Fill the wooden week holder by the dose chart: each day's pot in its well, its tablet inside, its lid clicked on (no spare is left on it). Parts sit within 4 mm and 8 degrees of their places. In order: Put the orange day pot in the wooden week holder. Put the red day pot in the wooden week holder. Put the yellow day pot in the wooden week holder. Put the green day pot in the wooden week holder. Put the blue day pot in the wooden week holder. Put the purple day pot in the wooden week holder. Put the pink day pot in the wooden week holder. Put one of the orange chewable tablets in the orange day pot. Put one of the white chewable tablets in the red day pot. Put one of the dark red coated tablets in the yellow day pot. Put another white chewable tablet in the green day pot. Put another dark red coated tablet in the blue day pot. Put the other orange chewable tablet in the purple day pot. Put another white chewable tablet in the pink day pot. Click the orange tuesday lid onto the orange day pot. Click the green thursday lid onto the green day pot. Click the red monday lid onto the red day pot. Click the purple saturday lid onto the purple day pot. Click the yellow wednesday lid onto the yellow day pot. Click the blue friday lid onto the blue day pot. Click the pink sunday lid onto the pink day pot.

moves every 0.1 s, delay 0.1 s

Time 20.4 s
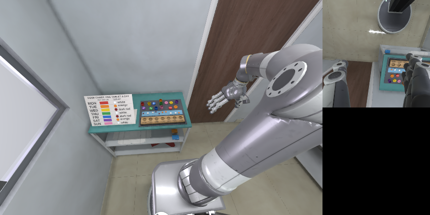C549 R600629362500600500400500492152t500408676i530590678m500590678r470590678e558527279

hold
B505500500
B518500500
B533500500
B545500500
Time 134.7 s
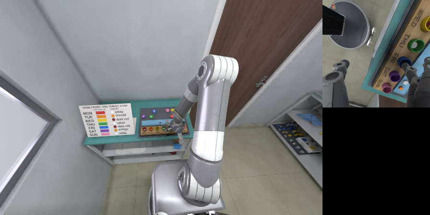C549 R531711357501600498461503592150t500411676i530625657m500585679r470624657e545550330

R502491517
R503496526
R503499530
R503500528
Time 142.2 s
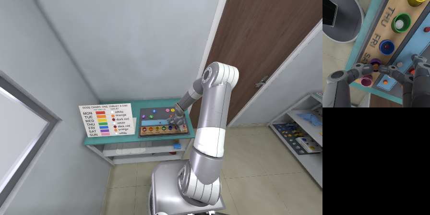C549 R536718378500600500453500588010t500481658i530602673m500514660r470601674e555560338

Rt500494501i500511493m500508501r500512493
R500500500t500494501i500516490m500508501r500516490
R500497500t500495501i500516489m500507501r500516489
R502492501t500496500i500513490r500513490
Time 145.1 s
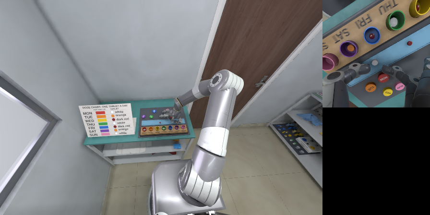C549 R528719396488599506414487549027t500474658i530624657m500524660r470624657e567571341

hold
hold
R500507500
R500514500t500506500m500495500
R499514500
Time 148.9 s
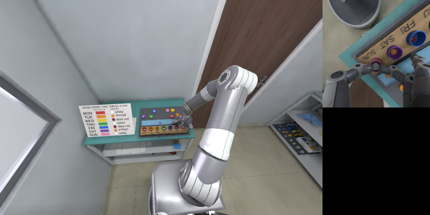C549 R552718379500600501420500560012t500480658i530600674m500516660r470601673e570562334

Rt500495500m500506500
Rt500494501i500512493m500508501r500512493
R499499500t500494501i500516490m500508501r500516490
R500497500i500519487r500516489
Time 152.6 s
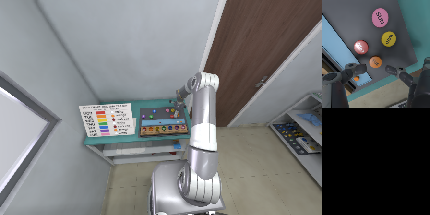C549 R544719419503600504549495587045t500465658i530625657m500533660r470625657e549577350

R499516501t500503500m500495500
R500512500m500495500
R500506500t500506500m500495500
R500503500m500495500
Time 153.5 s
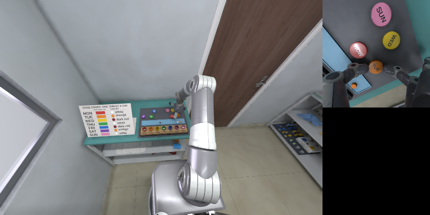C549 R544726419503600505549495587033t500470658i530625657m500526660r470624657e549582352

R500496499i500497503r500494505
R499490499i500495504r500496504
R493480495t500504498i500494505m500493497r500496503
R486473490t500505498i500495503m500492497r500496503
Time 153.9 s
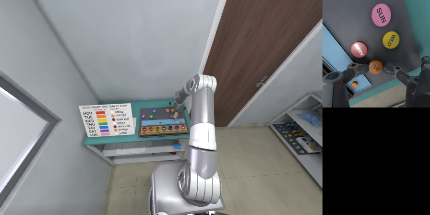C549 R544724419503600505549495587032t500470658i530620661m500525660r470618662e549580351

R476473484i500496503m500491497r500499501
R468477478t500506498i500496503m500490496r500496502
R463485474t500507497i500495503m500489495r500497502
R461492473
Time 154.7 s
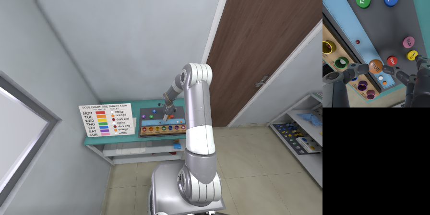C549 R516710400503600505549494587032t500470658i530609669m500525661r470610669e532561341

R459500472t500510496i500497502m500484493r500496502
R460500472t500511495i500496502r500496502
R460500472i500496502m500483492r500496502
R460500473i500496502m500482491r500497502
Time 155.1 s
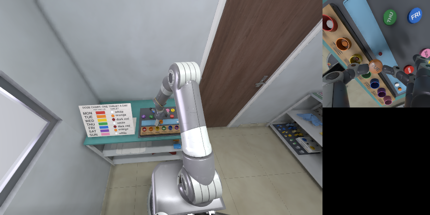C549 R498710387503600505549494587032t500470658i530605671m500525661r470604671e519558336

R464500475t500512495i500497502m500481491r500496502
R470499478
R479499485t500513494i500497502m500480490r500496502
R488500492i500496502m500479489r500497502
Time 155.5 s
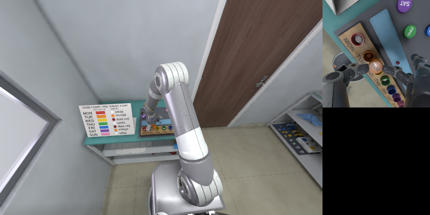C549 R482710377503600505549494587032t500470659i530601674m500525661r470600674e508556331

R495501496499500501500r500496502
hold
Ri500497501
hold
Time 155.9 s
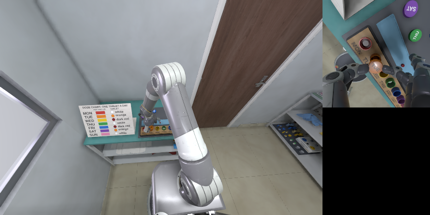C549 R478711374502600504549495587032t500470659i530597675m500525661r470596676e506556331

hold
R500505501504500507500
R501510501508500514500
R504511500509500516500
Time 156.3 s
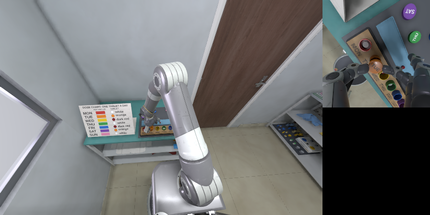C549 R478712375495600508550495587032t500470659i530594676m500525661r470596676e508556331

R504509499508500515500
R501506499505500510500
R499503500
R497502501
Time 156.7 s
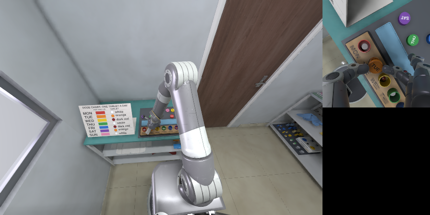C549 R478715375479596518550495586032t500470659i530594676m500525661r470596676e517557335

R496501502
R497502502498500496500
R498503501496500492500
R498506501494500488500
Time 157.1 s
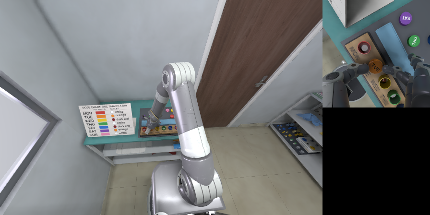C549 R477716375482597516550495586032t500470659i530594676m500525661r470596676e515558336

R499508501492500486500
R500509500493500488500e476513501
R501512500496500491500e481513503
R501511500498500494500
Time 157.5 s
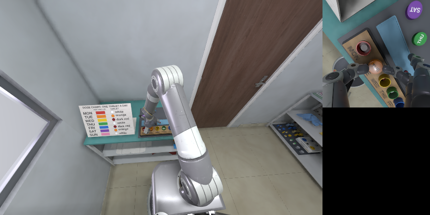C549 R477718376499600506549496587032t500470658i530594676m500526660r470596676e505561335

hold
hold
R502507499t500510497m500484494r500499500
R502505499t500504499m500494498
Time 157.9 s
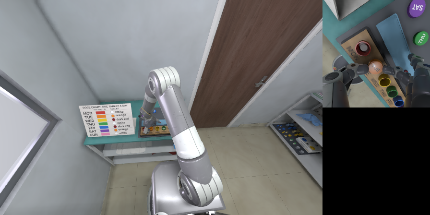C549 R476718376502600505549495587033t500470657i530594676m500526659r470595676e502562335

Rt500499500m500501500r500501500
Rt500498500m500502500r500501500
R501504500t500496500m500503500
Rt500495501m500504501
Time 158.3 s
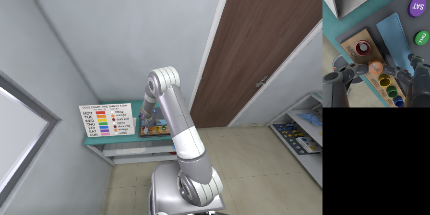C549 R477719376502600505549495587035t500468657i530594676m500527659r470596676e502562334

Rt500494501i500514492m500507501r500514492
Ri500520489m500506501r500517490
R501499500t500499501i500520488m500503501r500516490
R501496500t500501500i500517488r500515490
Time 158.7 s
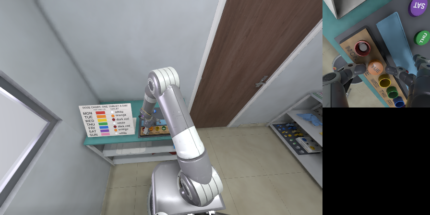C549 R477719375503600505549495587047t500463658i530609669m500533660r470609669e502563335

R500491501500501500500i500512491r500511492
R499487506500503500500r500510492
R499486514500506500500i500504497
R499491524500510500500
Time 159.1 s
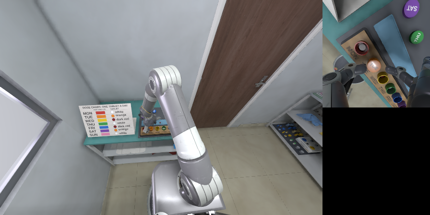C549 R477715378503600505552494585046t500464658i530624658m500533660r470622659e503560334

R499497532499513500500
R498500537499515500500
R498500540500517500500
R498501540501517500500
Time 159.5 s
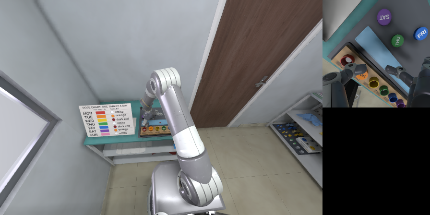C549 R476713392504600503569495572046t500464658i530624657m500533660r470624657e504564337

R498504539501516500500
R498510535501515500500
R498513530501513500500
R499512521501509500500
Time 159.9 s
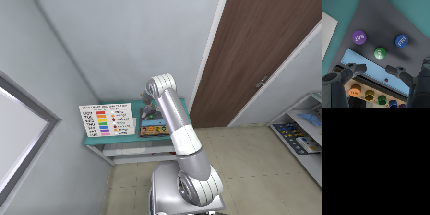C549 R476716408505600502584495553046t500464658i530625657m500533660r470624657e501575343

R499508513501505501500
R500504506
hold
R500500500500500500500
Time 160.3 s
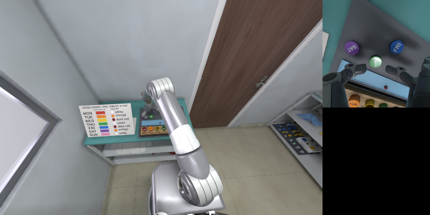C549 R476719414504600502588495547046t500464658i530625657m500533660r470624657e501582346

hold
hold
R500508500e502505503
R499515500t500503500m500496500e500510504
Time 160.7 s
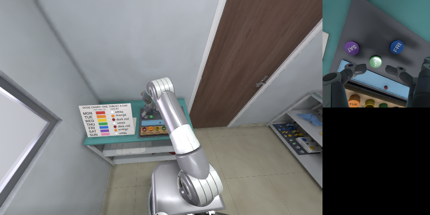C549 R476720414504600502588495547046t500464658i530625657m500533660r470624657e501582346

R499516500t500504500m500495500e499511504
R500512500m500495500
R500506500t500506500m500495500
R500502501m500495500
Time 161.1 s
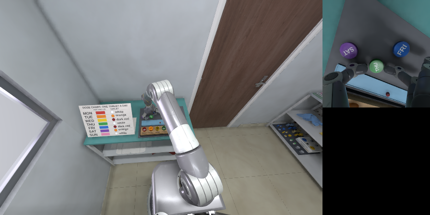C549 R475726414504600502588495547038t500467658i530625657m500529660r470624657e501586348

R500501500t500505500m500495500
Rt500501500m500499500
Rt500501499i500499501m500495498r500498502
Ri500497502r500495504
R501500500t500502499i500496503m500494498r500494505
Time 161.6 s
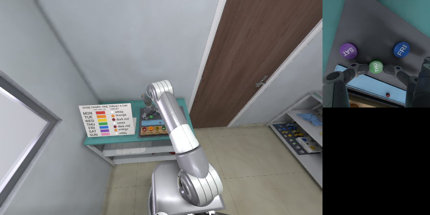C549 R475726414504600502588495547033t500470658i530624657m500526660r470624657e500587348

R501496499t500503499r500494505
R501489498i500495504
R506480494501498500500t500504499i500495504m500494498r500497503
R512474487500496500500
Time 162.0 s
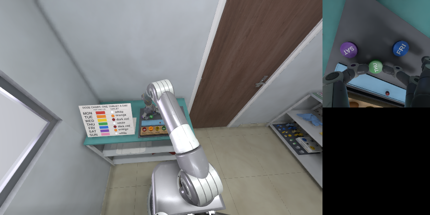C549 R476724413504600502588495547032t500470658i530620661m500525660r470618663e501585347

R521472476500494500500t500505498i500496503m500492497r500497502
R528476469500492500500i500496503r500501499
R532484464499491499500t500506497i500496503m500490496r500501499
R534493461499490499500i500496503r500498502
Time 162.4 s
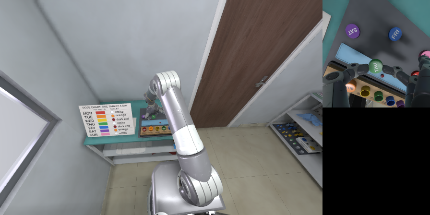C549 R484712404504600504583495555032t500470658i530615665m500525660r470615665e507569341

R534498460499489500500
R534500461499490500500t500507497i500496502m500488495
R531500465499491500500t500508497i500497502m500487495r500500499
R526500470499492499500i500496502m500486494r500501499
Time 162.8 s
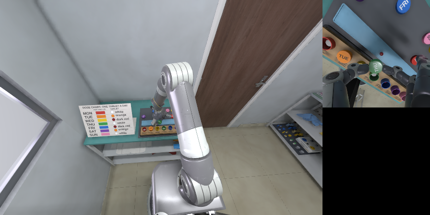C549 R499711386503600504573495568032t500470658i530610668m500525660r470614666e515557335

R518500479499495499500t500509496i500497502r500500499
R511500488499497500500i500496502m500485493r500494504
R505500494
Rt500510495i500496502m500484492r500492505
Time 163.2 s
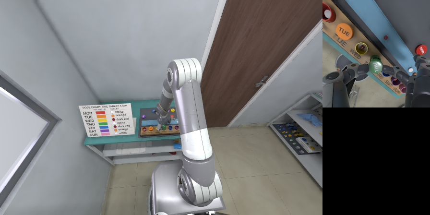C549 R507711376503600504567495574032t500470658i530606670m500525661r470612667e520553332

hold
Rt500511495i500496502m500482491r500495503
Rt500512495i500496502m500481491r500495503
Ri500496502m500481490r500495503
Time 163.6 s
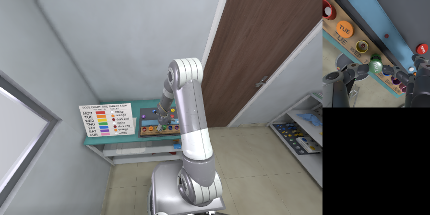C549 R508710375503600504567495574032t500470658i530602672m500525661r470604672e520553332

hold
Rt500513494i500496502m500479490r500497501
R501501500501500501500
R502505501505500506500i500497502r500497501
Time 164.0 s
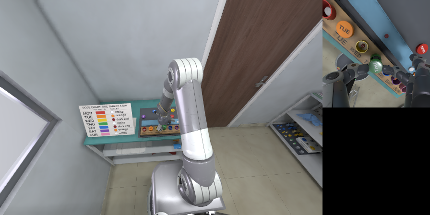C549 R508711376503600504567495574032t500470658i530598675m500525661r470599675e520553332

R502509501510500511500i500498501r500496501
R503510499512500513500
R503509497512500513500
R501506498507500509500
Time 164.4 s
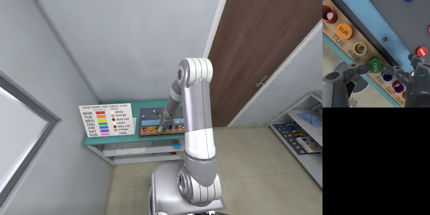C549 R508714376488598518567494574032t500470658i530595676m500525661r470594676e528553334

R499503500
R497502502
R496501503
R497501502498500497500
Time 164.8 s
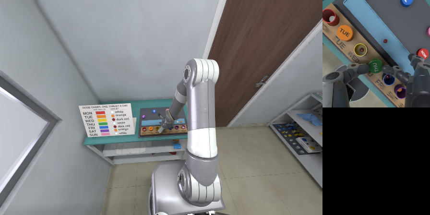C549 R508716376483596522568495573032t500470658i530595676m500525661r470594676e535555336

R499503501494500493500
R498506502491500490500
R499508502490500488500
R500509500491500489500
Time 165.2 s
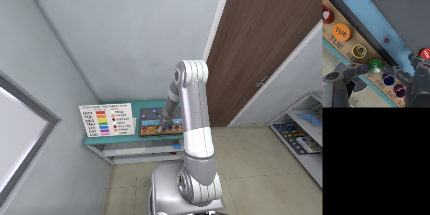C549 R507717377494599512567495574032t500470658i530595676m500525661r470594676e526556336

R500511500493500492500
Re489510506
R501509500499500498500
hold
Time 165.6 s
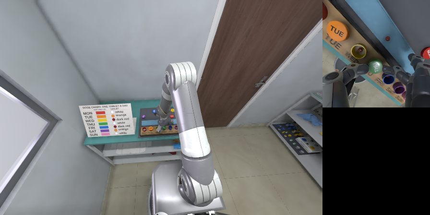C549 R507718377502600504567495574032t500470657i530595676m500525660r470594676e518559337

hold
R501506499t500510497m500484494
R501504499t500503499m500494498
Rt500499500m500501500
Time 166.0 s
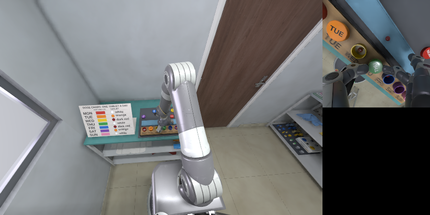C549 R507718377503600504567495574032t500470657i530595676m500525660r470594676e517558337

Rt500498500m500502500
Rt500496500m500504500
Rt500495501m500505501
Rt500494501i500514493m500507501r500513493
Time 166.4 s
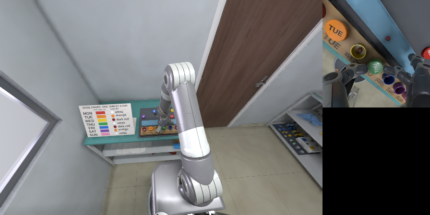C549 R507719377503600504567495574037t500467657i530595676m500528659r470594676e517559337

Rt500497501i500520489m500506501r500517491
R500499500t500499500i500522486m500503500r500522487
R500495501t500501500i500515489
R501491502i500511491r500511493
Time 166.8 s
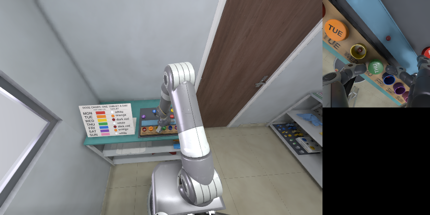C549 R507719377503600504567495574047t500464658i530615665m500534660r470613665e516559337

R505487507500501500500r500508494
R508486513500502500500i500504496r500506495
R513491524500504500500e516501504
R518497532499506500500i500502499
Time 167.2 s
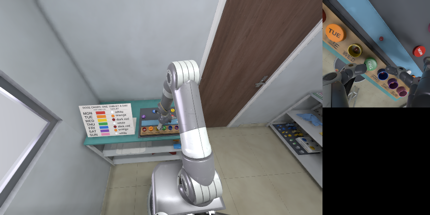C549 R510713381503600504568494573046t500464658i530623658m500533660r470623658e519556335

R521500537499506500500
R522501540500506500500
R522502540500506500500
R523504539501506500500
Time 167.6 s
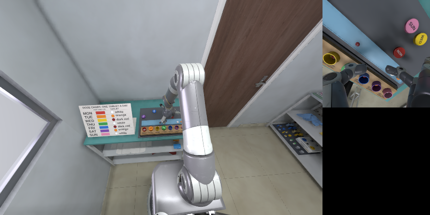C549 R519713398504600503575495566045t500465658i530625657m500533660r470624657e527561341

R521510536501506500500
R517514530501505500500
R512512521501504500500
R507508513
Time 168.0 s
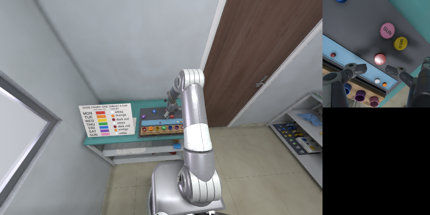C549 R528718412504600503580495559045t500465658i530624657m500533660r470624657e532571347

R503504506
hold
hold
hold
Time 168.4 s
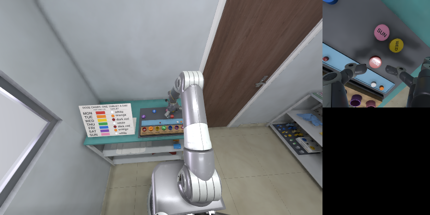C549 R529719415504600503581495558045t500465658i530624657m500533660r470624657e533575349

hold
R500507500
R500515499t500502500m500496500
R500516499t500503500m500495500
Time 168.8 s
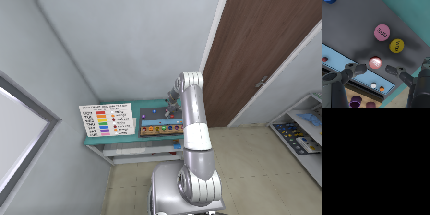C549 R529721415504600503581495559045t500465658i530624657m500533660r470624657e532575350

R499512500500501500500m500495500
R499506500t500506500m500495500
R500503500500500500500m500495500
Rt500505500m500495500
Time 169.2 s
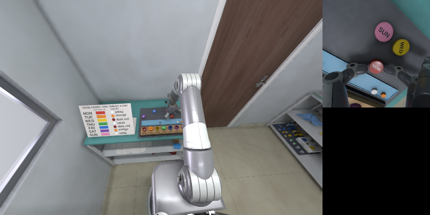C549 R529726415504600503581495558035t500469658i530624657m500527660r470624657e532579352

Rm500499500
Rt500502499i500499501m500495498r500498502
Ri500497502r500495504
Rt500502499i500497503m500494498r500494505
R500496499i500497502m500494498r500494505
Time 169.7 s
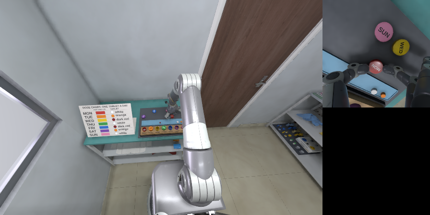C549 R529726415504600503581495558032t500470658i530622659m500526660r470621660e532579352

R498489498t500503499i500495504
R493480496m500494498r500497503
R486474492500499500500t500504498i500495504m500493497r500496503
R476473485500498500500t500505498i500495504m500492497r500497502e490475485
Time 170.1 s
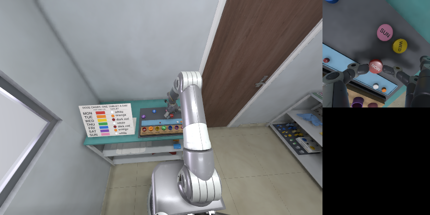C549 R527720413504600503581495558032t500470658i530617663m500525660r470617663e531575350

R468476479500497500500i500495503m500491497r500499500e486476483
R463485476499497500500t500506497i500496503m500490496r500498501e481481485
R461493474499497499500t500507497i500496502m500489496r500496503e477487488
R460498474499497499500i500496502m500488495r500495504e476491489
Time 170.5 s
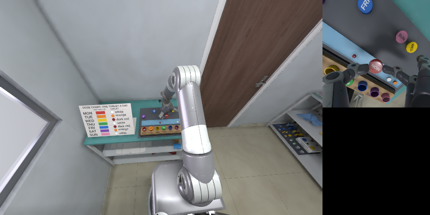C549 R512711404504600504579495562032t500470658i530612667m500525660r470614666e525565343

R460500474500497500500t500508497i500496502r500495503
R460500474500497501500i500497502m500487494
R460500474499497500500
R460500474499497500500t500509496i500497502m500485493r500497502
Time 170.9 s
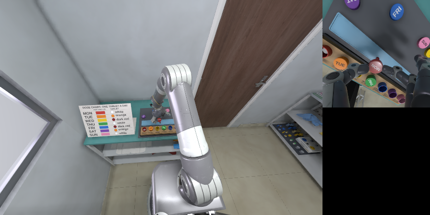C549 R494711393504600504576495565032t500470658i530607669m500525660r470608669e514561338

R460500474499496500500t500510496i500496502m500484493r500496502
R460500474500496500500t500511495i500496502m500483492r500495503
R460500474500497500500i500496502r500496502
R464500476500498501500t500512495i500497502m500482492r500496502
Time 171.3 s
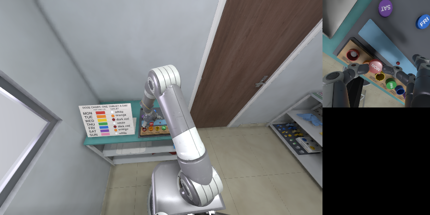C549 R476711381504600504572495569031t500470658i530603672m500525660r470604672e502560332

R470500480500498501500t500512494i500496502m500481491r500496502
R479500486500498500500
R487500492t500513494i500496502m500480490r500497502
R494500497i500497502m500479489r500496502
